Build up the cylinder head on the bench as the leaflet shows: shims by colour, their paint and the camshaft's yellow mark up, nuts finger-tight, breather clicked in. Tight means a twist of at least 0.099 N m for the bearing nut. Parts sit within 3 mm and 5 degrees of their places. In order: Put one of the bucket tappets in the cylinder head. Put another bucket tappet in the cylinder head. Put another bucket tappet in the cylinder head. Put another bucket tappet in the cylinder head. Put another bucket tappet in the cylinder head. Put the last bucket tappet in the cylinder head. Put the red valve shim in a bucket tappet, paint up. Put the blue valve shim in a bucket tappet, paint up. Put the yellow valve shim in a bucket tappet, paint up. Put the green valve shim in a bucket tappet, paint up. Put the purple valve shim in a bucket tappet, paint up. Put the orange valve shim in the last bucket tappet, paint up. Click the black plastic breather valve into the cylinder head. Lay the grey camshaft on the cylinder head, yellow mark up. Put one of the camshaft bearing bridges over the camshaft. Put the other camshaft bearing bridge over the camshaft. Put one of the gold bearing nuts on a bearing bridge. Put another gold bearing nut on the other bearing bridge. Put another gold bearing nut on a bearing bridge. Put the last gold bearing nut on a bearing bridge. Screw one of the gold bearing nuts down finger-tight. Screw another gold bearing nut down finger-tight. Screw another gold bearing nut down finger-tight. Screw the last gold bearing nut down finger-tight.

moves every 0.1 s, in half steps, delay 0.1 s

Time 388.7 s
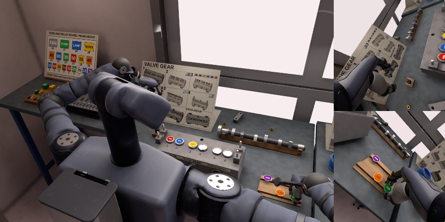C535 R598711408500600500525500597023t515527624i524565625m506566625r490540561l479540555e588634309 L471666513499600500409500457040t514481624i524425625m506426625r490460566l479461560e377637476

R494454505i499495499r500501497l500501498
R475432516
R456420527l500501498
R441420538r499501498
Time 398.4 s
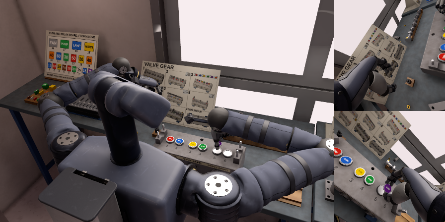C535 R535681450500600500530500595024t515527624i524565626m507565625r490543556l478542551e597636384 L471666514499600500410500457040t514481624i524425625m506426625r490460566l479461560e377637476

R500500500t502510498
hold
hold
R500508500
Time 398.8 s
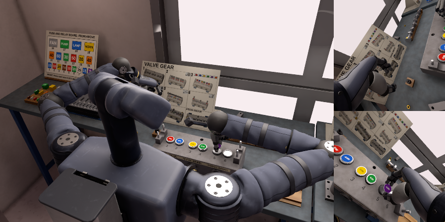C535 R535682450500600500530500596024t515527624i524565626m507565625r490543556l478542551e597638384 L471666513499600500409500457040t514481624i524425625m506426625r490460566l479461560e377637476

R500514500
R499516502
R500512500
R500508500
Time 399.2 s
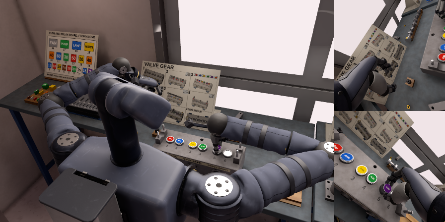C535 R535685451500600500530500596024t515527624i524565626m507565625r490543556l478542551e597639384 L471666513499600500409500457040t514481624i524425625m506426625r490460566l479461560e377638476

R500506500t501508499i500496499m499497499
R500504500t500503500i500499500m500499500
R500504500t500499500i500501500m500501500
R501504498497500500500t500498499i500502500m500503500
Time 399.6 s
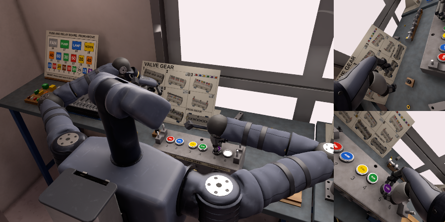C535 R535686451500600500530500596024t515526625i524565626m506565625r490543556l478542551e597640384 L471666513499600500409500457040t514481624i524425625m506426625r490460566l479461560e377637476

Rt500497500i500504500m500504501
Rt500496500i500505500m500505501
Rt500498500m500506501
hold
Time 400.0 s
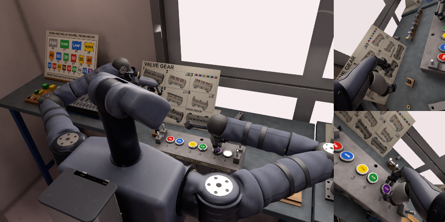C535 R535686451500600499529501596030t515523625i524569626m506566624r490543556l478542551e597640384 L471666513499600500409500457040t514481624i524425625m506426625r490460566l479461560e377638476

Ri500502500m500504501r500499502l500499501
Ri500501500m500501500r500497503
Rr500498506l501498505
R500484500t500501500i500499500m500499500r500499504l501499503 L502512497500496500500t501496500i500505500m500504500
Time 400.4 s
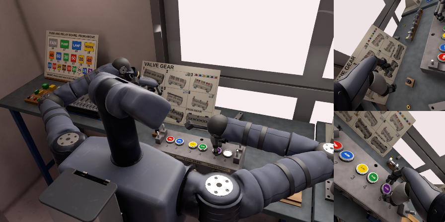C535 R535686450500600499530501596035t515522624i524572626m506572625r490541557l478541551e597640384 L471666513499600500409499457040t514481624i524425625m506426625r490460566l479461560e377638476

R501456498r500500503l501499506 L506536489498490499500
R516432489501498498500m500499500r500500502 L507564488500484497500t500500501i500501500m500501500
R536420473501494496500r500500502l500499504 L505586491501480498500t500496500i500501500m500502500r500500499l500500499e492518494
R560434455499492494500r500500502 L503588492500480500500t500499500r499500500l501500500e492522494
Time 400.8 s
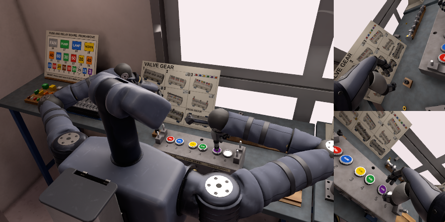C535 R537678450501600499529500596034t515523624i524571626m506571625r490540562l479540558e598636382 L472674512500600500413500451034t515478624i524429625m506429625r490460566l479461560e376640475

R577464443498490496500r500500502 L502572494500486500500t500494499i500504500m500503500r500500499l500500499e494522495
R586494438498490496500r500500502 L501548498t500501500i499500500m500499500r500500501l501500500
R590516436498492496500 L500520500t500501500i500499500m500499500
R586530438498492496500 L500504500i500499500
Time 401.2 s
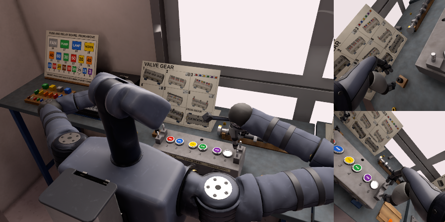C535 R552669438504600499522500597033t515523624i524571626m506571625r490540565l478539559e602633359 L472689511500600500418500443029t515474624i524431625m506431625r490460566l479461559e375644474

R583542438499490494500
R581550441499490494500 L500500500
R578558444499492494500
R573566448499492494500
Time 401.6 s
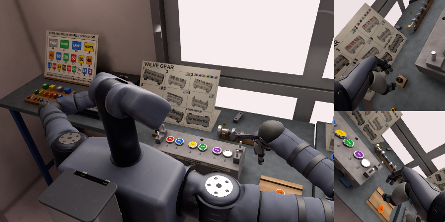C535 R571678425508600499516500599033t515523624i524571626m506571625r490540566l478539559e598636329 L472690511500600500418500443032t515476624i524430625m506430625r490460566l479461559e375644474

R565574452498492496500
R552574462500492497500
R534568476500494497500
R518548486
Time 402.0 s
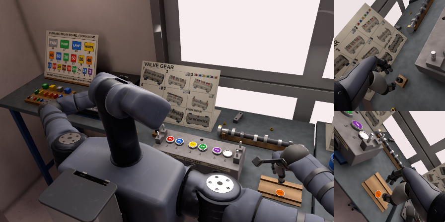C535 R585693415511599499509500600033t515523624i524571626m506571625r490540566l478539559e591635313 L472690511500600500418500443032t515476624i524430625m506430625r490460566l479461559e375644474

R506522495
hold
hold
hold
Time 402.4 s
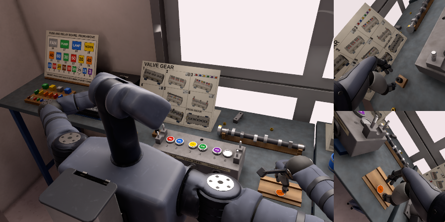C535 R587699413512599498508500600033t515523624i524571626m506571625r490540566l478539559e590634312 L472690511500600500418500443032t515476624i524430625m506430625r490460566l479461559e375644474

hold
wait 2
R499514502501500498500 L500518500
R499530502 L499538502500498500500
R499540502 L500554503
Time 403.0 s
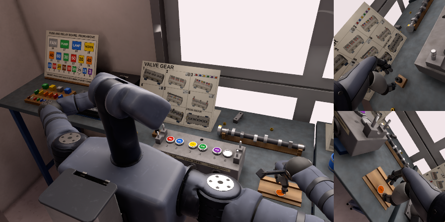C535 R587701414512599499508500600033t515523624i524571626m506571625r490540566l478539559e591635313 L472693511500600500418500443032t515476624i524430625m506430625r490460566l479461559e375645474

R499542502 L500556503
R500536500 L500548500
R500524500t500504500i500494500m500496500 L498532499503500500500t500497500i500504500m500503500
R500512500t500505500i500493500m500495500 L498518499t500489500i500510500m500511500
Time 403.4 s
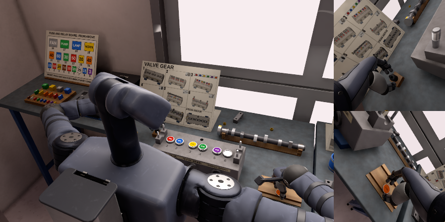C535 R587710414512599499508500600033t515523624i524571626m506571625r490540566l478539559e592636315 L472703512500600500419500442031t515476624i524430625m506430625r490460566l479461559e376649474

R500506500t500505500i500493499m500495500 L500508500t501489498i499505499m500505499r500500499l500500499
Rt499500500i500498499m500495500 Lt500500501i500502500m500501500l499500500
Rt500502499i499497499m500499499 Lt500499500i500502500m500501500
Rt501507498i499496499m500498499r500501499l501500499 Lt502481493i499513496m499511496r500500498l500500499
